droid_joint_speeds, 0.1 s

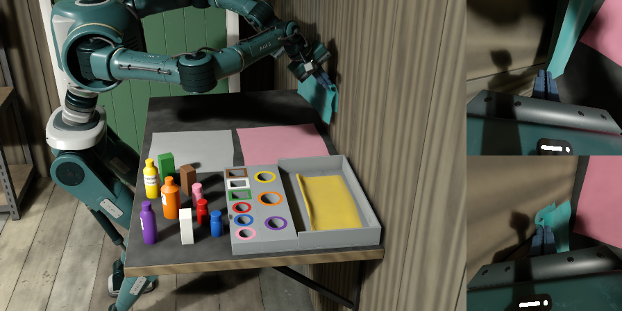R joints 93 38 -87 77 73 -61 -59, 676 -204 1009, 60 14 -79, -77 -16 -62, 2. L joints 100 0 -99 64 -115 78 -10, 640 -17 1012, 61 13 -78, -76 -17 -62, 3. Torso joints 358. Base. Camera 270 -1606 1608, 8 86 -50, 99 -11 -3

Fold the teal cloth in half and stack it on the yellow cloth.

[0.01, 0.11, 0.01, 0.19, -0.03, -0.04, 0.08, 0.96, 0.03, -0.01, 0.00, 0.11, 0.03, 0.12, 0.10, 0.95, 0.000, 0.000, 0.000, 0.00]
